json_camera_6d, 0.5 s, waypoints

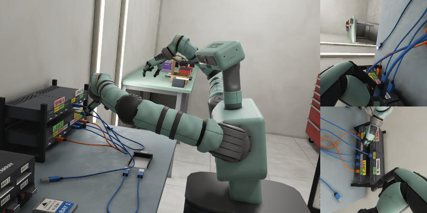R -48 -146 1638, -32 71 63, -89 1 -46, 26, tips 13 12 104, 13 66 105, 5 36 62. L -302 25 1466, -66 69 30, -22 20 -95, 7, tips 12 -25 104, 13 -51 105, 6 -38 53. Base. Camera 561, 11 -97 -23
{"right": {"position": [-0.048, -0.146, 1.638], "rotation": [0.330, 0.707, -0.625, -0.888, 0.009, -0.459], "gripper": 0.026, "thumb": [0.013, 0.012, 0.104], "index": [0.013, 0.066, 0.105], "middle": [0.005, 0.036, 0.062]}, "left": {"position": [-0.302, 0.025, 1.466], "rotation": [0.723, 0.690, -0.018, -0.218, 0.203, -0.955], "gripper": 0.007, "thumb": [0.012, -0.025, 0.104], "index": [0.013, -0.051, 0.105], "middle": [0.006, -0.038, 0.053]}, "base": [0.000, 0.000, 0.000]}

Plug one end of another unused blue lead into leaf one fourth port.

{"right": {"position": [-0.048, -0.146, 1.637], "rotation": [0.330, 0.708, -0.625, -0.888, 0.009, -0.460], "gripper": 0.026, "thumb": [0.013, 0.012, 0.105], "index": [0.013, 0.066, 0.105], "middle": [0.006, 0.036, 0.062]}, "left": {"position": [-0.339, 0.103, 1.490], "rotation": [0.730, 0.682, 0.047, -0.140, 0.216, -0.966], "gripper": 0.000, "thumb": [0.014, -0.041, 0.099], "index": [0.016, -0.035, 0.099], "middle": [0.006, -0.038, 0.053]}, "base": [0.000, 0.000, 0.000]}
